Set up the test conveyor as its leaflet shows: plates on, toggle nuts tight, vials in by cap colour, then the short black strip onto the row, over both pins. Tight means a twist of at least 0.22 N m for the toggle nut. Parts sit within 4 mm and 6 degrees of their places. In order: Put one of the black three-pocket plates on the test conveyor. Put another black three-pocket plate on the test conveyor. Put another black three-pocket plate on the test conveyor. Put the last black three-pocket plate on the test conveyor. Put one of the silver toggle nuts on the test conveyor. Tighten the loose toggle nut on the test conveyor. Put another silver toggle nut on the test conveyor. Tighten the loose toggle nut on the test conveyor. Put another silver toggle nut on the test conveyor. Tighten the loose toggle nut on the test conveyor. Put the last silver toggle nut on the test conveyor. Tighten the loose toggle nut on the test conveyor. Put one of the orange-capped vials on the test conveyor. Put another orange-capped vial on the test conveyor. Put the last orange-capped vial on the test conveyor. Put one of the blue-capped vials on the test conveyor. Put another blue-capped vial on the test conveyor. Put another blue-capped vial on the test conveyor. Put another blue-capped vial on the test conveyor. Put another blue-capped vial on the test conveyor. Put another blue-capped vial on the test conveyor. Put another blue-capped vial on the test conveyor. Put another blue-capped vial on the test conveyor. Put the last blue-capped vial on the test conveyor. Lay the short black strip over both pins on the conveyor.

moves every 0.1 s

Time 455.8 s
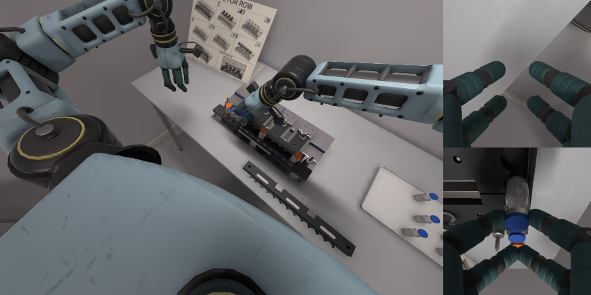C564 R518602334466588533432501427015t518484630i519516631m481506627r481495627e587528263 L464588352501600500494500400020t519518631i519482631m481482631r481518631e400547312

R501505499
R501505498
R501505498
R500506498
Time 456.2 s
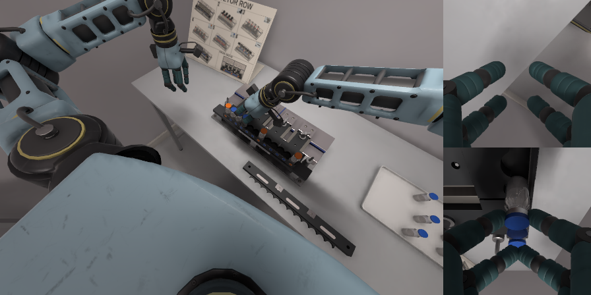C564 R519604334466588533432501427015t518484630i519516631m481506627r481495627e587529263 L464588352501600500494500400020t519518631i519482631m481482631r481518631e400547312

R500506499
hold
hold
hold
R500500498t500510497i500484494m500493497r500507497
